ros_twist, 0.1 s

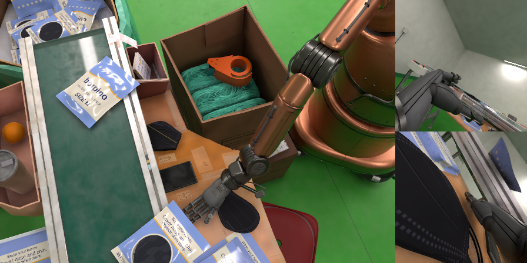R 665 -437 590, 20 -27 -94, 84 -45 31, 23, tips 47 87 62, 22 117 86, 3 130 84, -15 121 82. L 526 121 855, 15 -99 5, -92 -16 -36, 81, tips 13 10 103, 18 -89 104, 3 -89 105, -11 -90 102. Camera 928 -361 1731, -39 -15 -91, -35 94 0

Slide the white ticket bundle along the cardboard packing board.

right_twist: {linear: {x: -0.019, y: 0.090, z: 0.000}, angular: {x: -0.03, y: -0.09, z: -0.51}}
right_gripper: {position: 0.022}
right_thumb: {thumb_x: 0.000, thumb_y: 0.000, thumb_z: 0.000}
right_index: {index_x: 0.000, index_y: 0.000, index_z: 0.000}
right_middle: {middle_x: 0.000, middle_y: 0.000, middle_z: 0.000}
right_ring: {ring_x: 0.000, ring_y: 0.000, ring_z: 0.000}
left_twist: {linear: {x: 0.000, y: 0.000, z: 0.000}, angular: {x: 0.00, y: 0.00, z: 0.00}}
left_gripper: {position: 0.081}
left_thumb: {thumb_x: 0.000, thumb_y: 0.000, thumb_z: 0.000}
left_index: {index_x: 0.000, index_y: 0.000, index_z: 0.000}
left_middle: {middle_x: 0.000, middle_y: 0.000, middle_z: 0.000}
left_ring: {ring_x: 0.000, ring_y: 0.000, ring_z: 0.000}
